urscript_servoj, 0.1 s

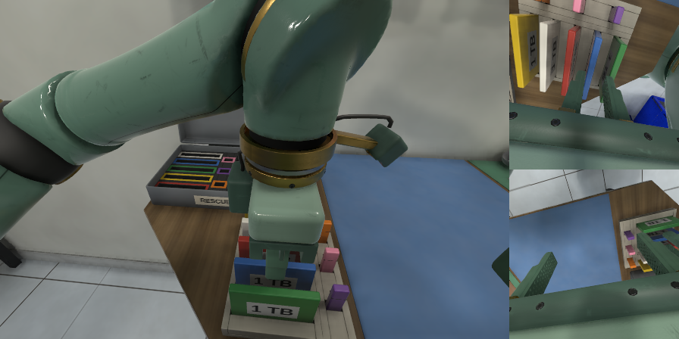R joints 156 41 -68 119 -95 144 -143, 377 -165 231, 0 0 -100, 0 100 0, 110. L joints 127 10 -68 108 -127 140 -40, 461 -1 103, 0 0 -100, -100 -2 0, 25. Torso joints 38. Base. Head 6 34. Camera 316 9 317, 82 8 -56, 10 -100 0
servoj([2.7236, 0.7177, -1.1845, 2.0823, -1.6645, 2.5181, -2.4896]) # right
rq_move(0) # right
servoj([2.2198, 0.1720, -1.1907, 1.8864, -2.2205, 2.4441, -0.7010]) # left
rq_move(197) # left
set_torso([0.038])
set_base([0.000, 0.000, 0.0000])
set_head([0.0990, 0.5992])

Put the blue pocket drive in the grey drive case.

servoj([2.2039, 0.1786, -1.2129, 1.8886, -2.2301, 2.4284, -0.7038]) # left
set_base([0.000, 0.000, -0.0003])
set_head([0.1016, 0.5992])
